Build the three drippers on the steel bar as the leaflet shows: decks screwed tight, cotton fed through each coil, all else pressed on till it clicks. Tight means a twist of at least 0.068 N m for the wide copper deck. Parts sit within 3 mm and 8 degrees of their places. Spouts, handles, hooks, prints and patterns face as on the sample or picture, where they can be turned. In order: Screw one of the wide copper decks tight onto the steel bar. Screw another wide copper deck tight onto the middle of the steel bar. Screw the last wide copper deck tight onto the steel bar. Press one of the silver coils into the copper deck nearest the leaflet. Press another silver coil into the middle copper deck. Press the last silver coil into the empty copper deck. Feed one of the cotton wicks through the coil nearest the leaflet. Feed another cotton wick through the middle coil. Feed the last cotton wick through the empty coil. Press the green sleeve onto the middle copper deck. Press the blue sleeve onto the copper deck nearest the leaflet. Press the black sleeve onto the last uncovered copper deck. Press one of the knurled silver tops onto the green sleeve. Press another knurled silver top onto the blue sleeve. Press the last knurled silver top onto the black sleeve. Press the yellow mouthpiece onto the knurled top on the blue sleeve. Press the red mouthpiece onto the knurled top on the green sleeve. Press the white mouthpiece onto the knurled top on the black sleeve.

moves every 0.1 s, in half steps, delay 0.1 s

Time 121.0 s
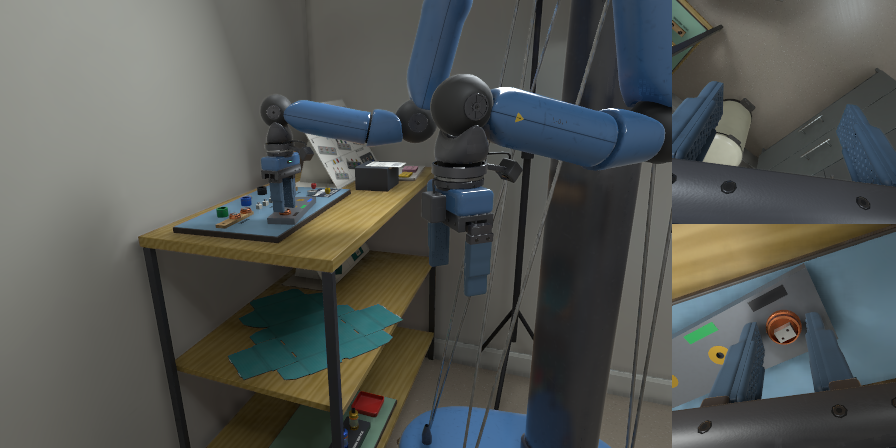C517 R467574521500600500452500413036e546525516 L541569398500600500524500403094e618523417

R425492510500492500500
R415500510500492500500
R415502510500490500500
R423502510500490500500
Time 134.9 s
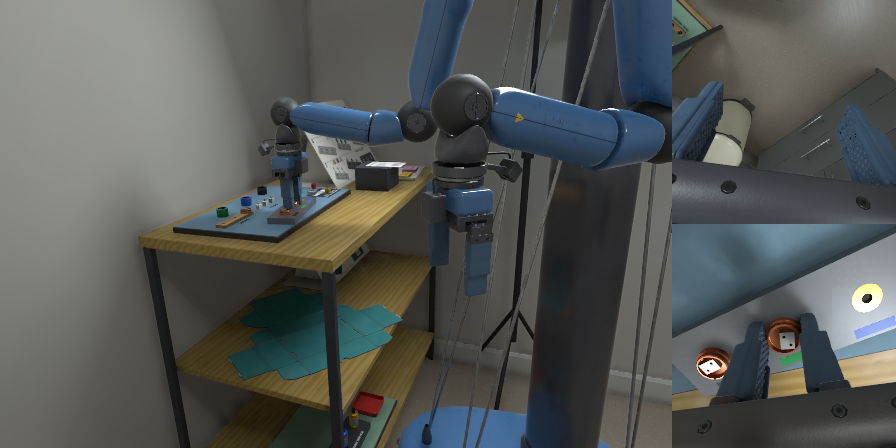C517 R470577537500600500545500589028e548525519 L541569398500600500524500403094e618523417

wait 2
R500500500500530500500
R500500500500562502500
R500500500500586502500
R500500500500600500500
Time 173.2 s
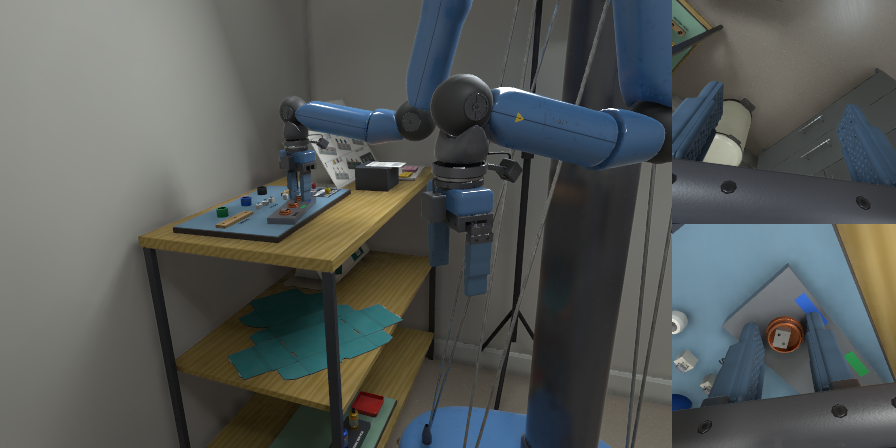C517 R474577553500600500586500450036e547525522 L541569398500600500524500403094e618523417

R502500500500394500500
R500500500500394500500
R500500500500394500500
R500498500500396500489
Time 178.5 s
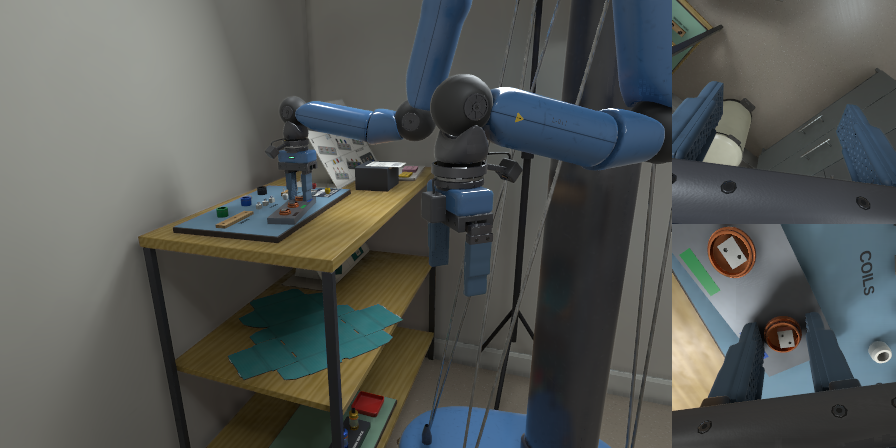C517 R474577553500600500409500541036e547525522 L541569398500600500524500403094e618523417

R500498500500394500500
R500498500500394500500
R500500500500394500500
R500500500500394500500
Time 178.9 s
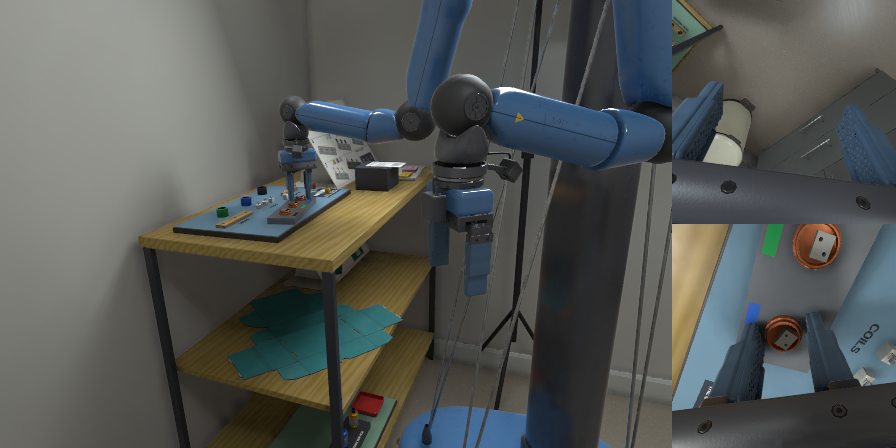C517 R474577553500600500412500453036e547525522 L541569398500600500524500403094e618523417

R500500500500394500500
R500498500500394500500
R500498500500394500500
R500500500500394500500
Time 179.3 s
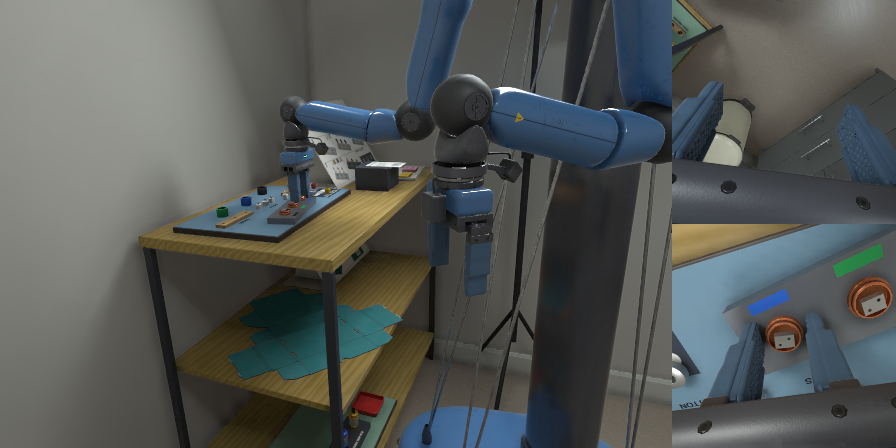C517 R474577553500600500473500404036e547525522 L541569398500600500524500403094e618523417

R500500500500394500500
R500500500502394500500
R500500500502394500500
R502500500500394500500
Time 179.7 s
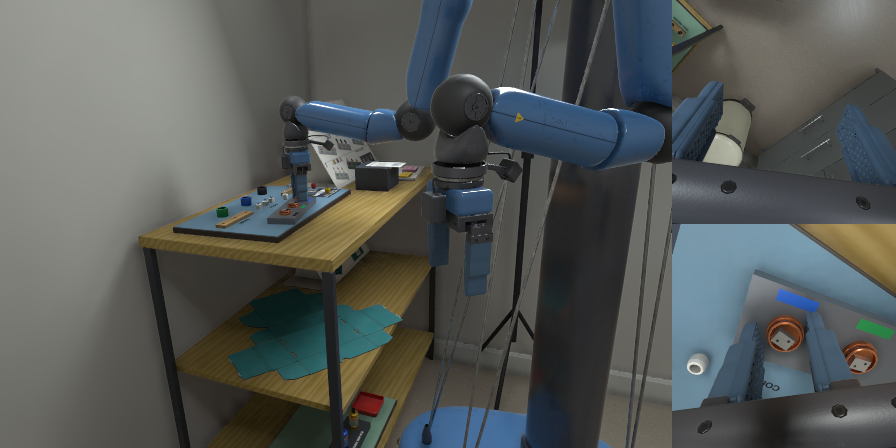C517 R474577553500600500542500409036e547525522 L541569398500600500524500403094e618523417

R500498500500394500500
R500498500500394500500
R500500500500394500500
R500500500500394500500
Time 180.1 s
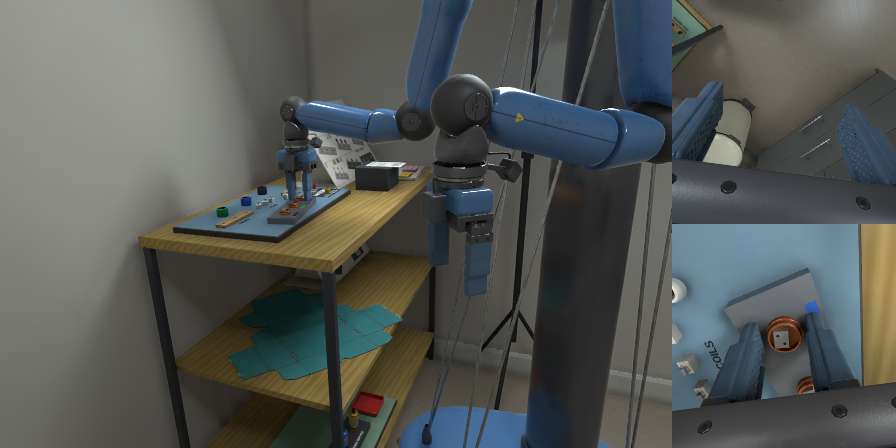C517 R474577553500600500598500478036e547525522 L541569398500600500524500403094e618523417

R500500500500394500500
R500498500500394500500
R500498500500396500488
R500500500500410500500
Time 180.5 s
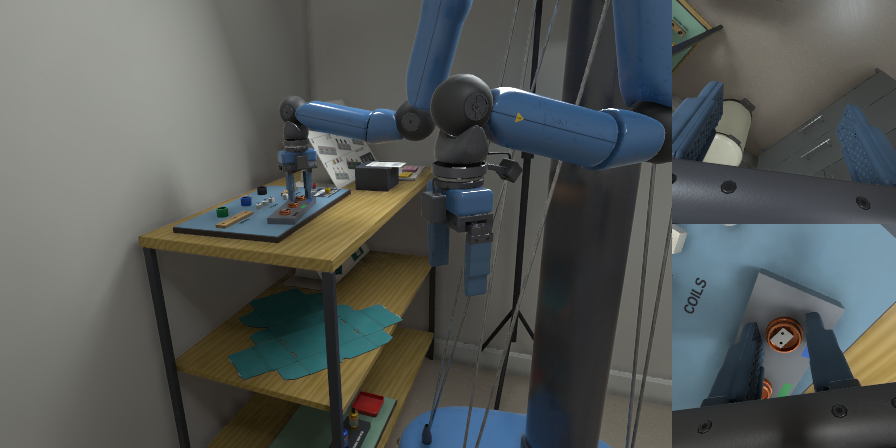C517 R474577553500600500589500546036e547525522 L541569398500600500524500403094e618523417

R500500500500428500500
R500500500500458500500
hold
hold
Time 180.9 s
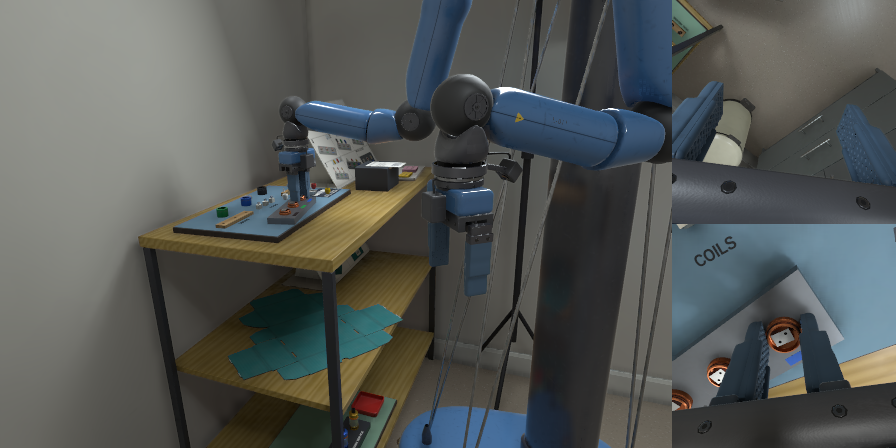C517 R474577553500600500560500580028e547525523 L541569398500600500524500403094e618523417

R500500500500502500495
hold
hold
R500500500500528500500
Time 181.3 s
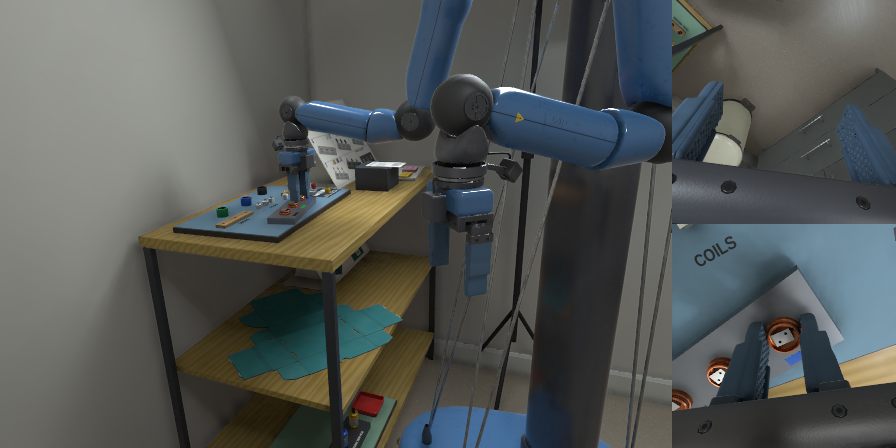C517 R474577553500600500561500580028e547525523 L541569398500600500524500403094e618523417

R500500500500560500500
R500500500500584500500
R500500500500598500500
R500500500500604500500
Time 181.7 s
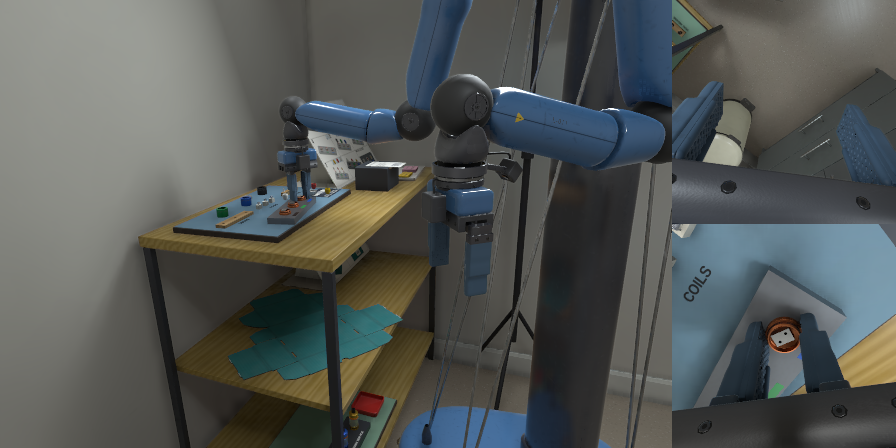C517 R474577553500600500595500532028e547525523 L541569398500600500524500403094e618523417

R500500500500606500500
R500500500500606500500
R500500500500608500500
R500500500500606500500
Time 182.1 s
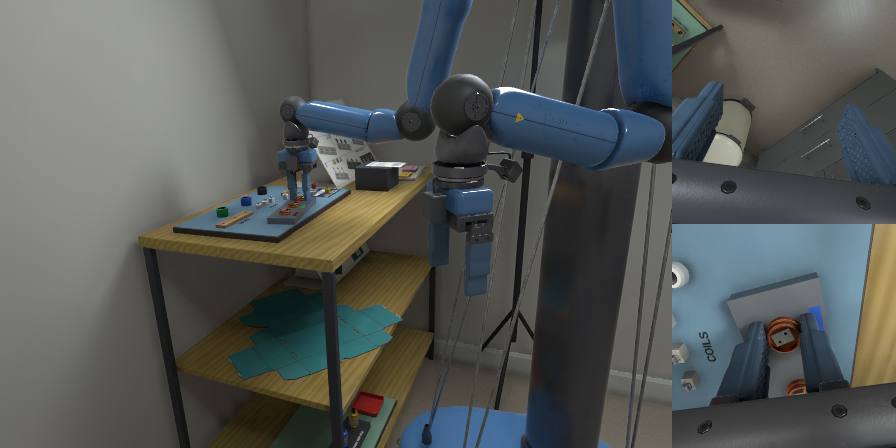C517 R474577553500600500588500453028e548525522 L541569398500600500524500403094e618523417

R500500500500606500500
R498500500500606500500
R498500500500606500500
R498500500500606500500
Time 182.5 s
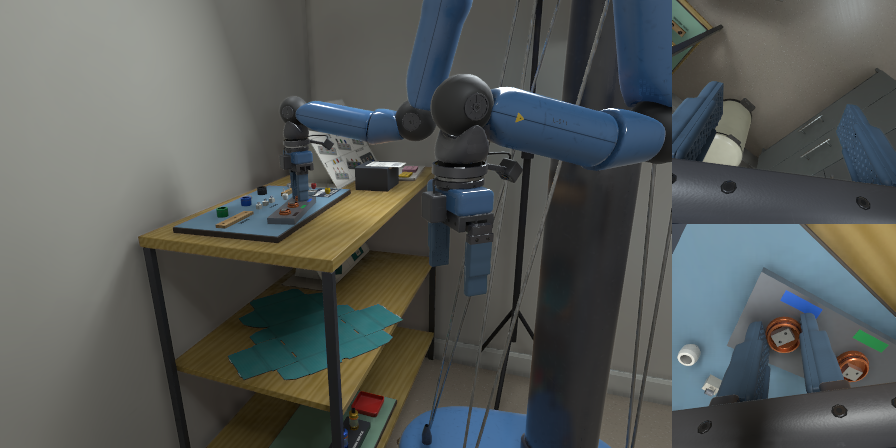C517 R474577553500600500528500404028e548525522 L541569398500600500524500403094e618523417

R498500500500606500500
R498500500500606500500
R498500500500606500500
R498500502500606500500
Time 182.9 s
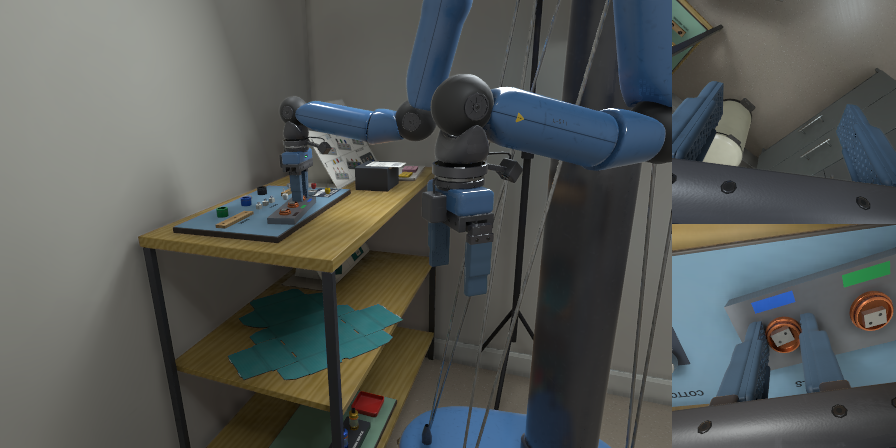C517 R474577553500600500449500414028e547525522 L541569398500600500524500403094e618523417

R498500502500606502500
R498500502500608502500
R498500502500608500500
R498500502500606500500
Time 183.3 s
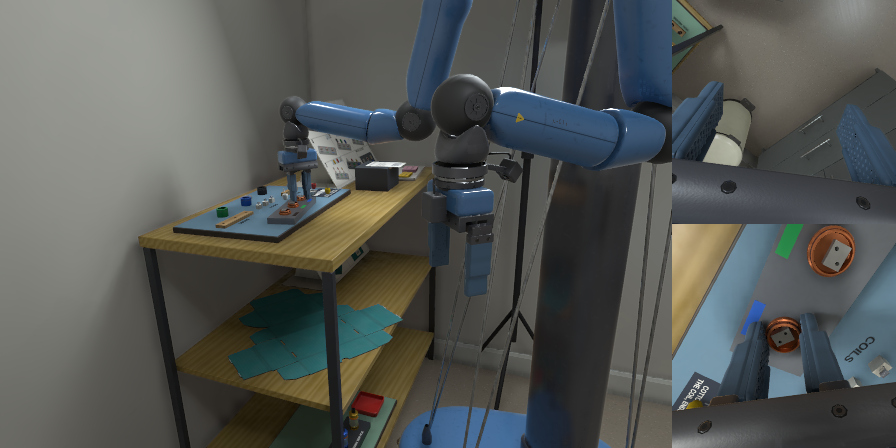C517 R474577553500600500403500478028e547525522 L541569398500600500524500403094e618523417

R500500502500606500500
R500500502500606500500
R500500502500606500500
R500500502502606500500
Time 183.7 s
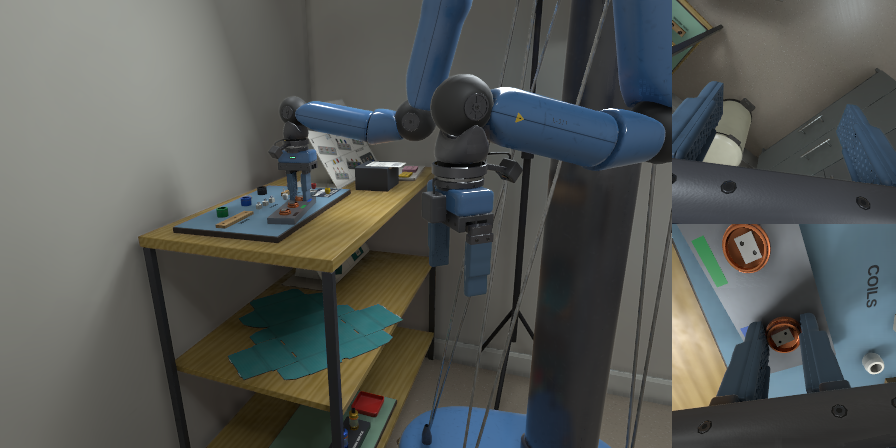C517 R474577553500600500411500546028e547525522 L541569398500600500524500403094e618523417

R500500502502606500500
R500500502500606500500
R500500502500602500500
R500500502500588500500
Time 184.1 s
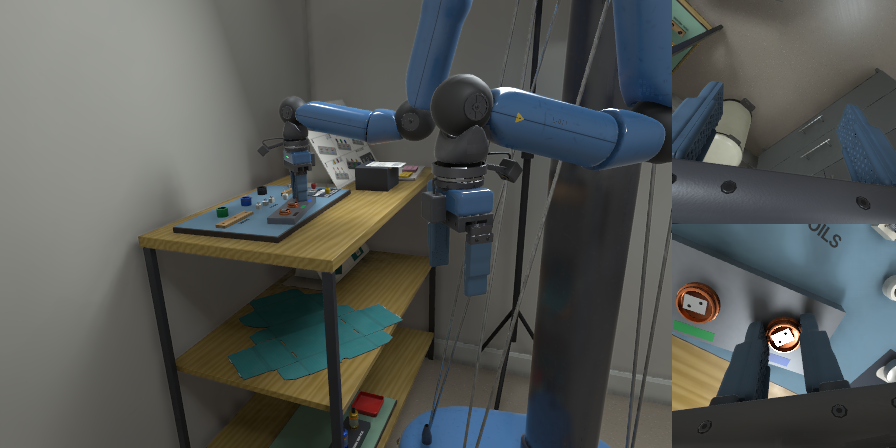C517 R474577553500600500481500598028e547525522 L541569398500600500524500403094e618523417

R500500500500568500510
R502500500500540500508
R502500500500512500500
R502500500500476500500
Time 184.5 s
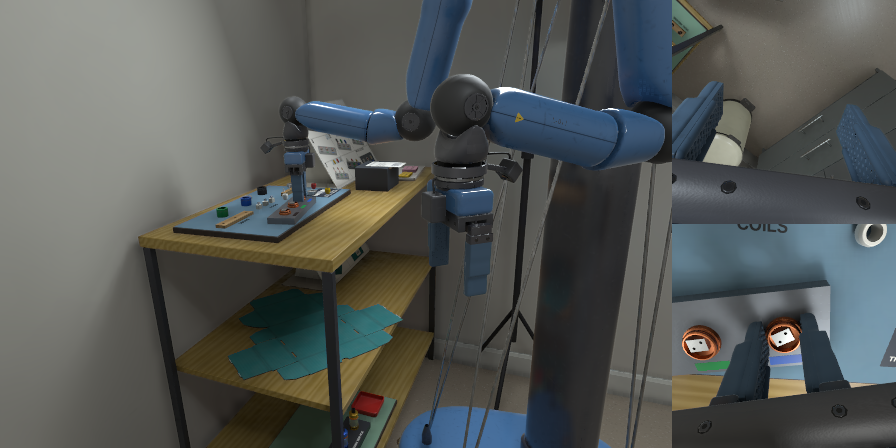C517 R474577553500600500514500599038e547525522 L541569398500600500524500403094e618523417

R500498500500444500500
R500498500500418500500
R500498500500400500500
R500500500500394500500
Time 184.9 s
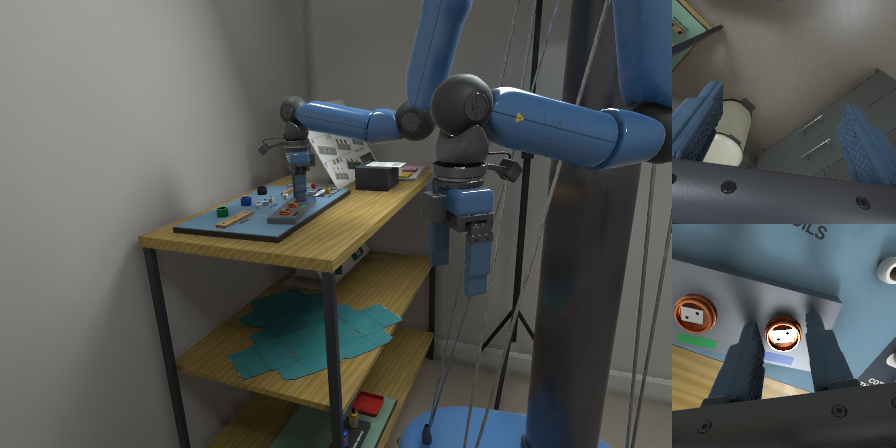C517 R474577553500600500457500590036e547525522 L541569398500600500524500403094e618523417

R500500500500394500500
R500500500500394500500
R500500500500396500500
R500500500500394500500
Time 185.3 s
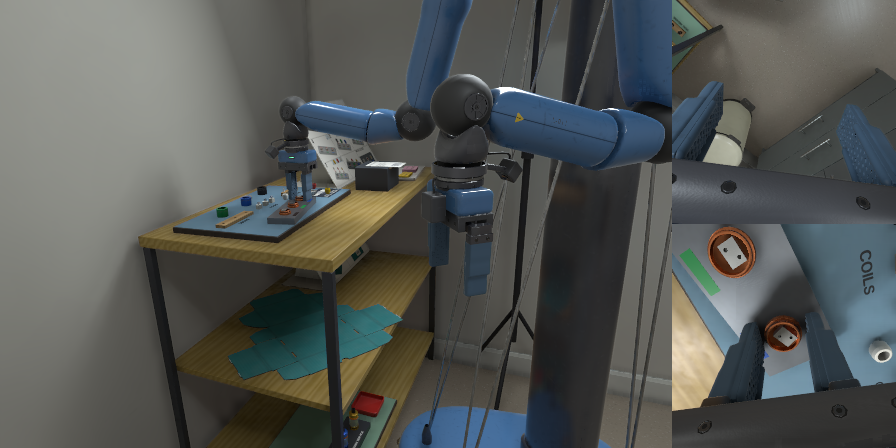C517 R474577553500600500409500541036e547525522 L541569398500600500524500403094e618523417

R500498500500394500500
R500498500500394500500
R500500500500394500500
R500500500500394500500
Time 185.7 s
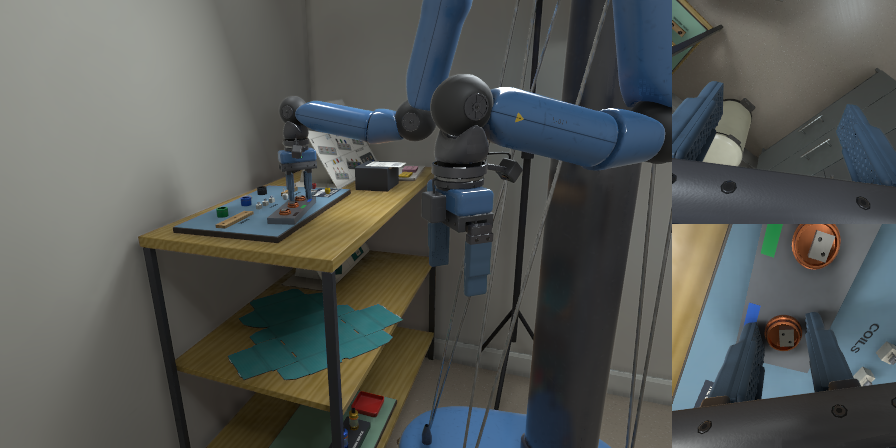C517 R474577553500600500411500453036e547525522 L541569398500600500524500403094e618523417

R500500500500394500500
R500498500500394500500
R500498500500398500489
R500500500500410500500
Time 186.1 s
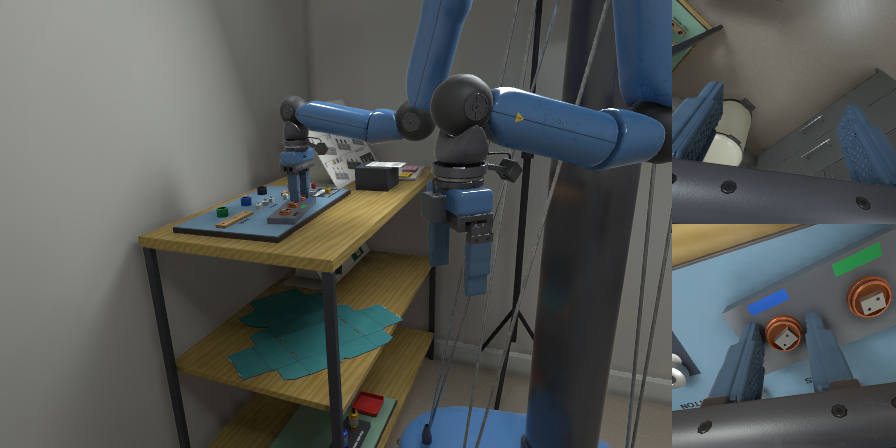C517 R474577553500600500472500404036e547525522 L541569398500600500524500403094e618523417

R500500500500428500500
R500500500500460500500
hold
R500498500502498500500
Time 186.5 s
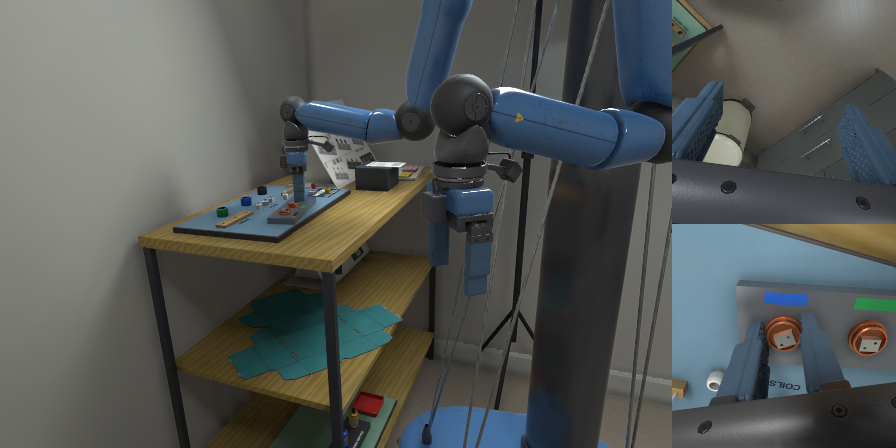C517 R474577553500600500505500400028e547525522 L541569398500600500524500403094e618523417

R500498500500500500495
R500500500500500500500
hold
hold
R500500500500520500500
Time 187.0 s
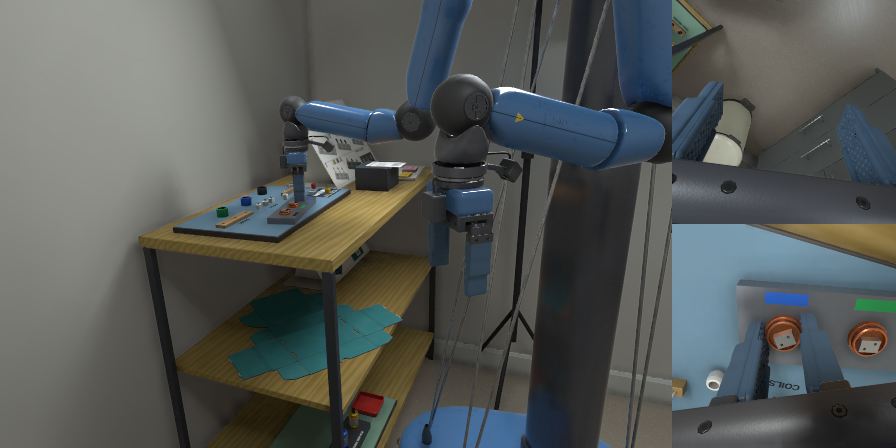C517 R474577553500600500506500400028e547525522 L541569398500600500524500403094e618523417

R500500500500540500500
R500500500500554500500
R502498500500560500500
R500498500500556500500
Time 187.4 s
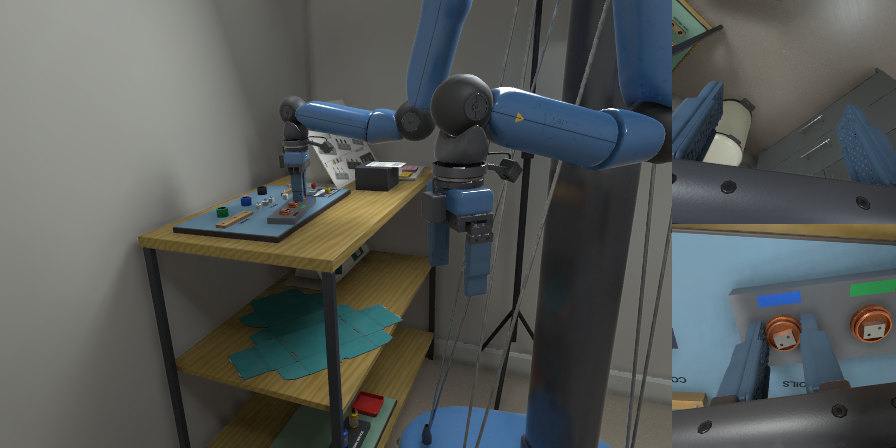C517 R474577553500600500474500404028e547525522 L541569398500600500524500403094e618523417

R500498500500546500500
R500498500500528500500
hold
hold
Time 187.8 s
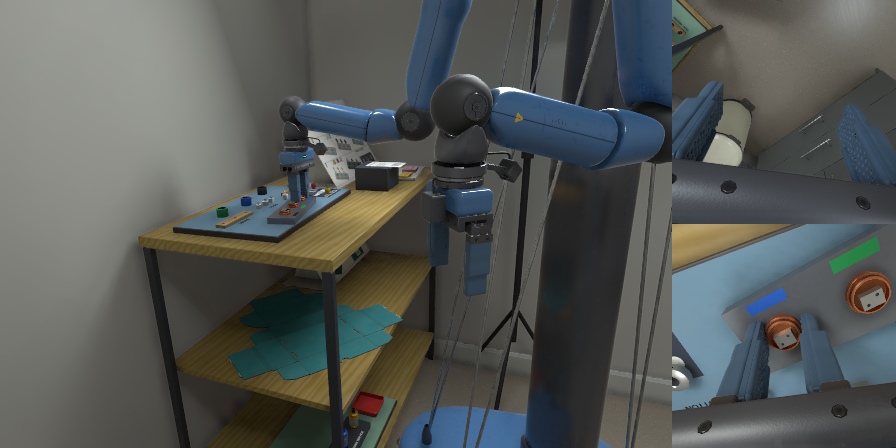C517 R474577553500600500449500414028e547525522 L541569398500600500524500403094e618523417

R502500500500502500510
R502500500500502500508
hold
hold
hold
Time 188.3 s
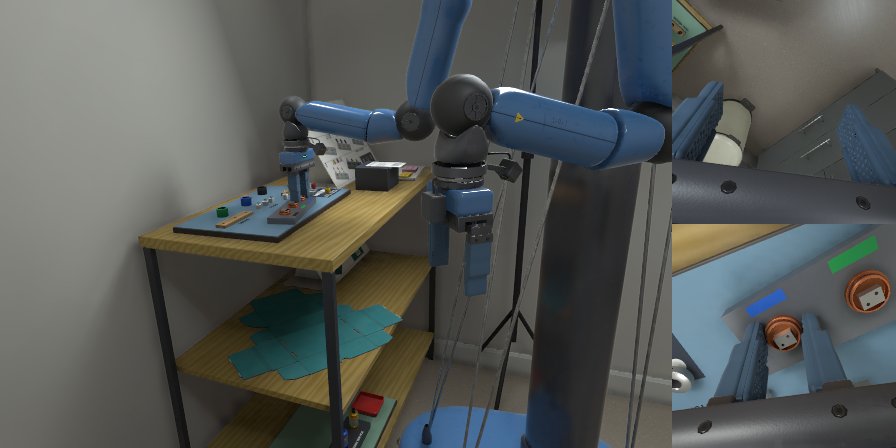C517 R474577553500600500448500414037e547525522 L541569398500600500524500403094e618523417

R500498500
hold
hold
hold
R500484500
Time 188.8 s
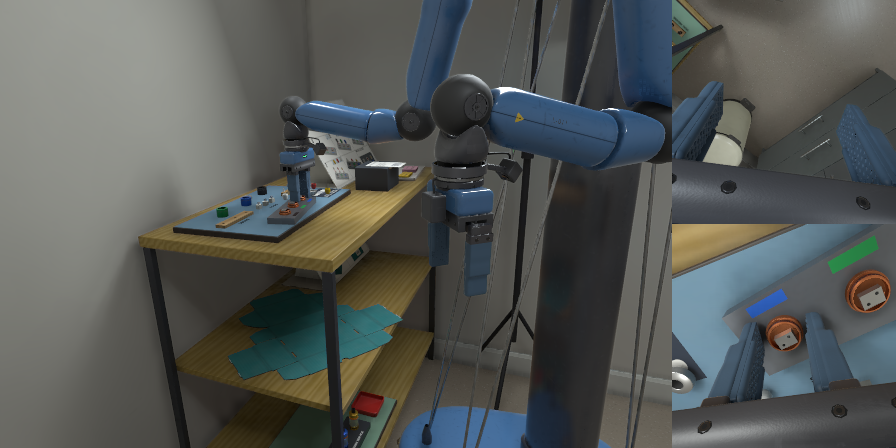C517 R474577553500600500448500415036e547525522 L541569398500600500524500403094e618523417

R496470502500498500477
R473472515500494500500
R448482531500490500500
R432492543500486500500
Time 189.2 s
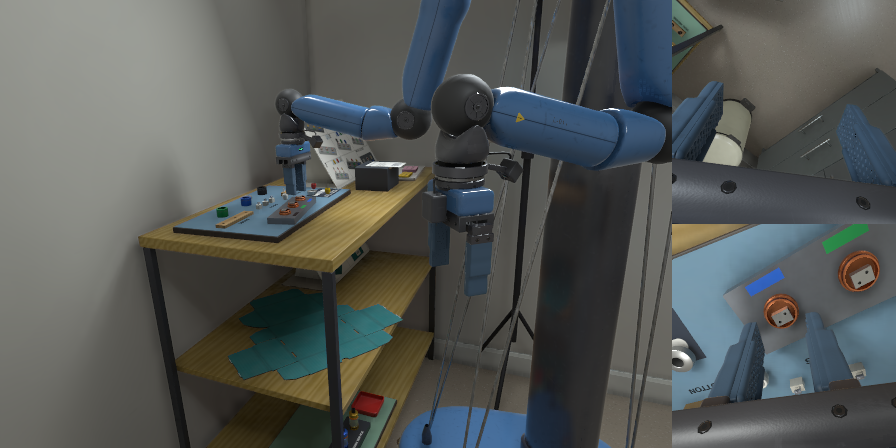C517 R468572557500600500452500413024e541523525 L541569398500600500524500403094e618523417

R428502544500484500500
R436506539500486500500
R450506529500490502500
R469504518502494502500
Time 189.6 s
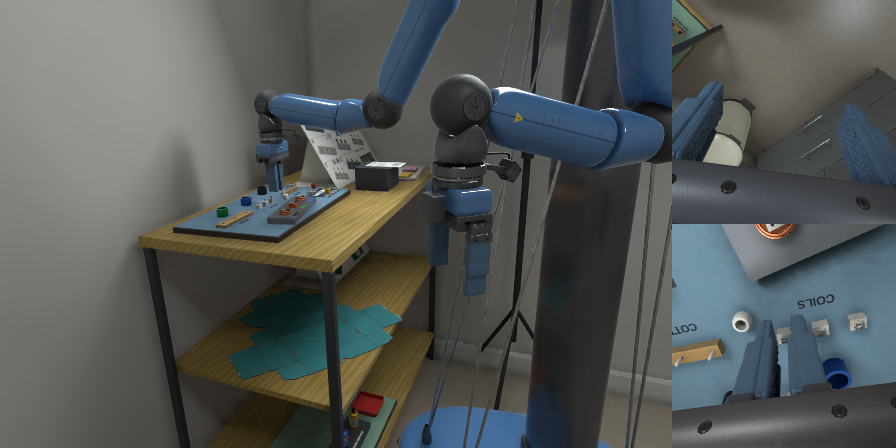C517 R454573565500600500461500408013e527517532 L541569398500600500524500403094e618523417

R485504509502496500500
R494502504
R496502502
hold
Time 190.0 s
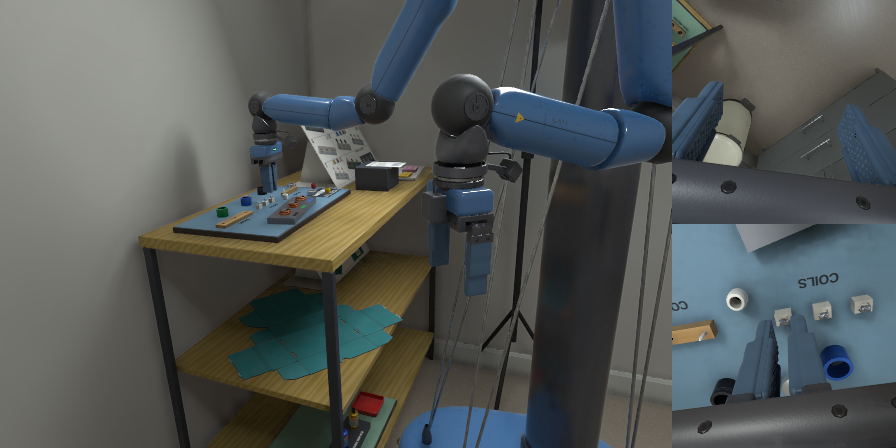C517 R452574566500600500462500407013e524515533 L541569398500600500524500403094e618523417

hold
hold
hold
R502510500
R502520500498500502500
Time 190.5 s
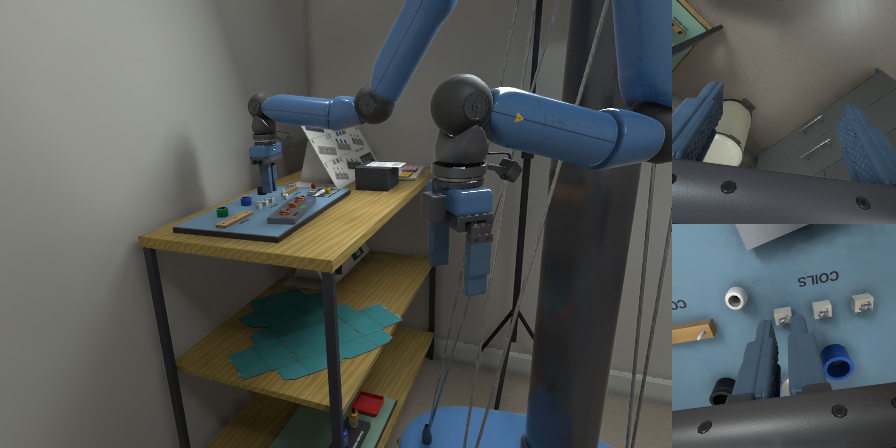C517 R452574566500600500462500407013e524515533 L541569398500600500524500403094e618523417

R500518500
R500512500500500500500
R500508500
hold
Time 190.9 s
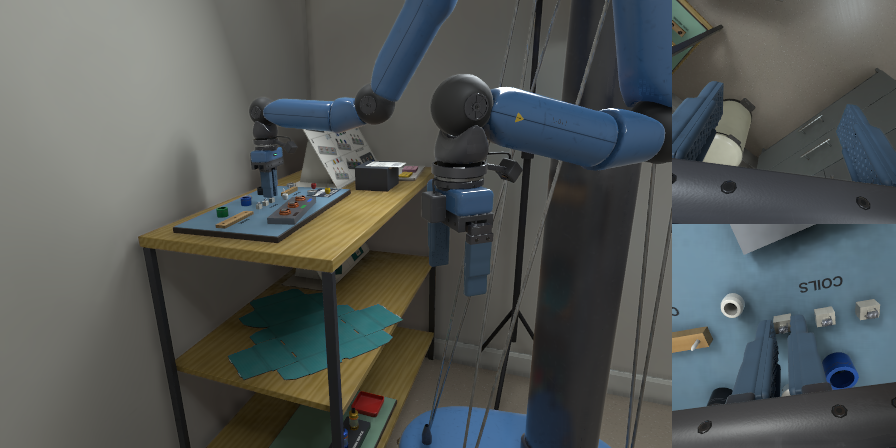C517 R452578566500600500462500407013e525515533 L541569398500600500524500403094e618523417

R500500500
R500500500500500500487
hold
hold
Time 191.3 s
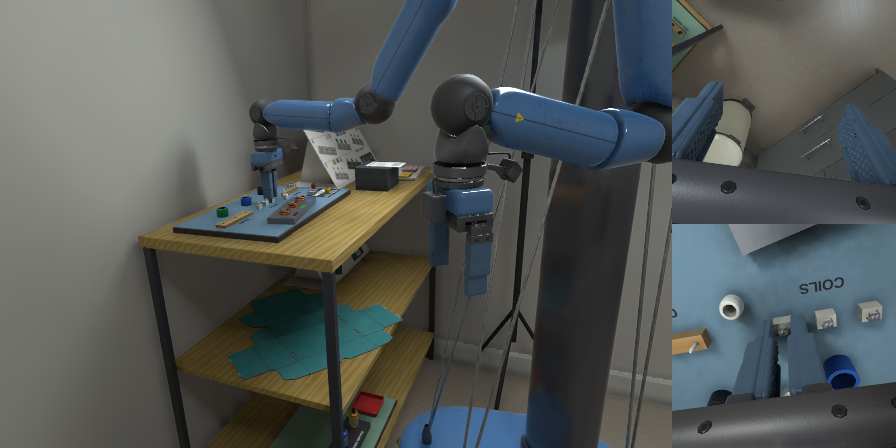C517 R452578566500600500462500407012e525515533 L541569398500600500524500403094e618523417

hold
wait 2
R502478500
R506460498
R525462485500494500500
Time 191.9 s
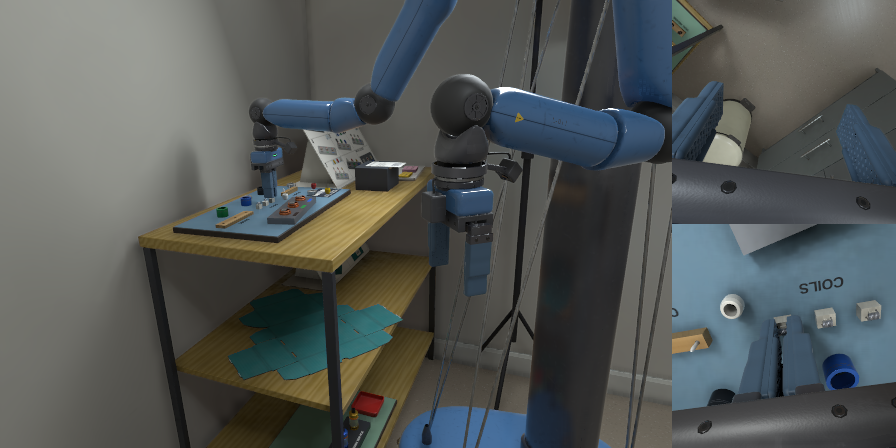C517 R452575566500600500462500407008e525515533 L541569398500600500524500403094e618523417

R548474468500488500500
R564484459500484500500
R570494456500484500500
R562500461500486498500
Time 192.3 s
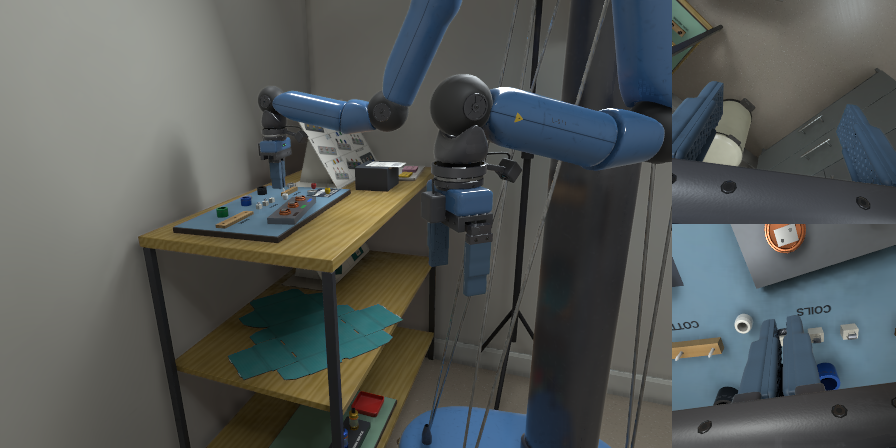C517 R463570560499600500471500404008e538522527 L541569398500600500524500403094e618523417

R550502471500490498500
R529504481498494500500
R515506491498496500500
R508506496
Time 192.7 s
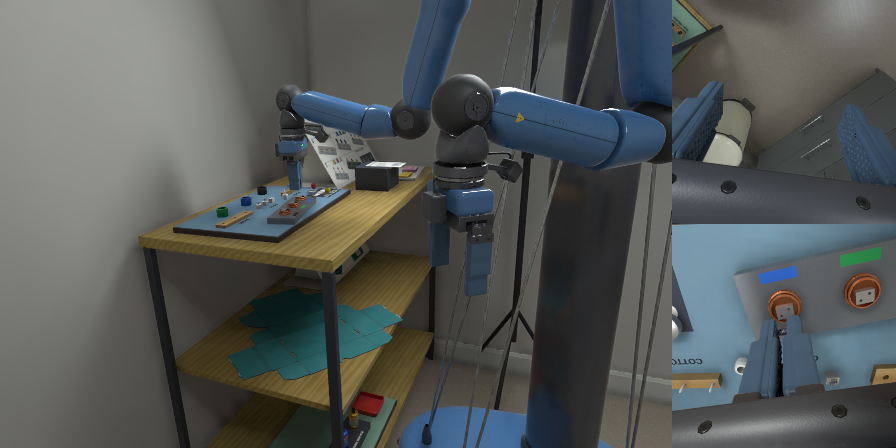C517 R472570554499600500477500403008e545524524 L541569398500600500524500403094e618523417

hold
hold
hold
R500506498
R500510498
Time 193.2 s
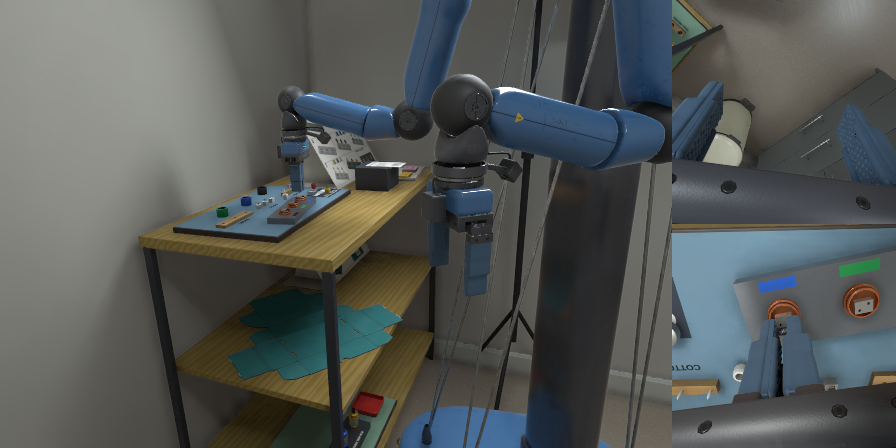C517 R473571554499600500478499402008e546524523 L541569398500600500524500403094e618523417

R500510500
R500508500
R500508500
R500508500
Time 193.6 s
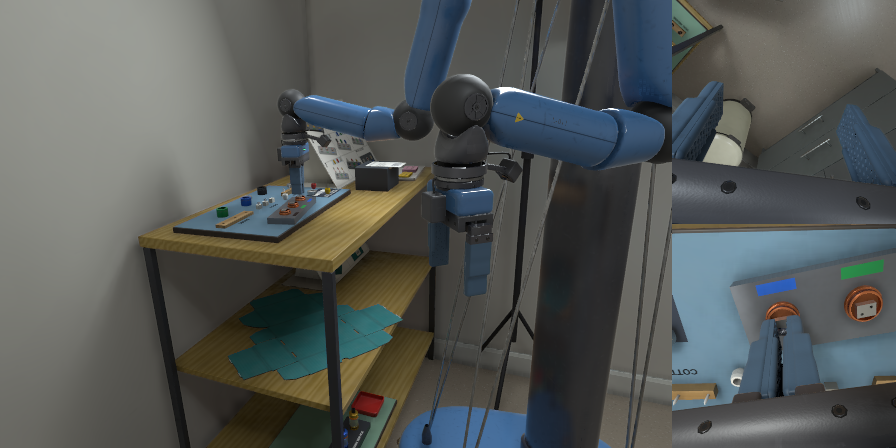C517 R473573554500600500478499402008e546524523 L541569398500600500524500403094e618523417

hold
hold
R500500500
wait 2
R502504500
R502506500
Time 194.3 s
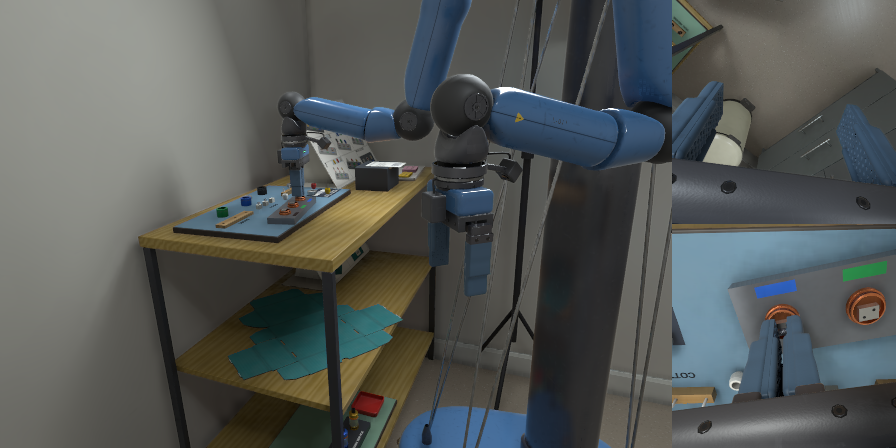C517 R473574554499600500478499402008e546524523 L541569398500600500524500403094e618523417

R502510500
R502514500
hold
R502516498500500498500
